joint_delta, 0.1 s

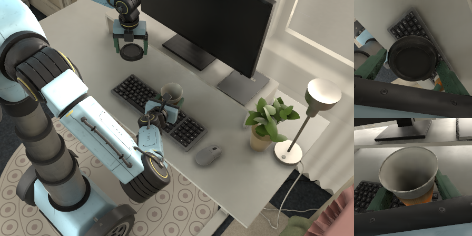R joints 5 58 -54 106 -62 -25 -68, 422 -254 150, 87 34 -35, 37 -93 1, 70. L joints 73 6 -88 80 -106 87 -65, 432 -38 242, -1 0 -100, 65 -76 -1, 93. Torso joints 436. Camera -179 -781 1124, 45 37 -81, 67 -74 3

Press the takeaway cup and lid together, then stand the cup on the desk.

R567455453484526578434498 L501402497381499488480497
